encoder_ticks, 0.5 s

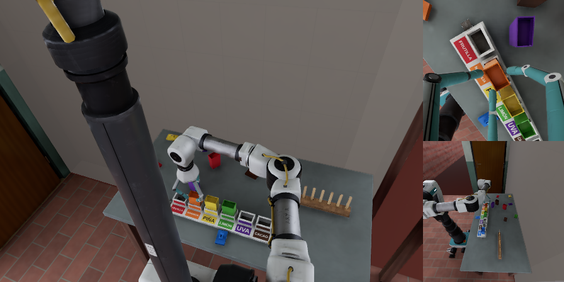R joints 89 -7 -93 73 -94 86 -41, 453 231 101, 5 0 -100, 52 -85 3, 46, tips 0 -28 198, 31 17 199, -23 11 198. Torso joints 385. Base. Camera -175 -179 1131, 65 31 -70, 35 -93 -8
3063,1969,988,2876,974,3028,1577,46,0,-28,198,31,17,199,-23,11,198,385,0,0,2048

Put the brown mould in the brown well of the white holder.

3118,1970,1030,2877,1016,3078,1574,53,0,-33,200,29,17,199,-28,16,199,385,0,0,2048
